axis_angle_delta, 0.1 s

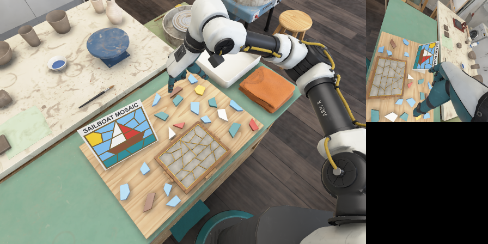R 382 -461 393, -22 -14 -97, 90 35 -25, 72, tips 15 -12 123, 16 105 124, 6 44 74, -10 40 66, -22 39 60. Base. Camera 330 -31 924, 8 -48 -87, -99 -13 -1

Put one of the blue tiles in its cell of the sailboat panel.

position: 0.6 0.3 -5.5; rotation: -0.11 0.63 0.77 5.2; gripper: 7.2; thumb: 0.0 0.0 0.0; index: 0.0 0.0 0.0; middle: 0.0 0.0 0.0; ring: 0.0 0.0 0.0; little: 0.0 0.0 0.0
base: 0.0 0.0 0.0
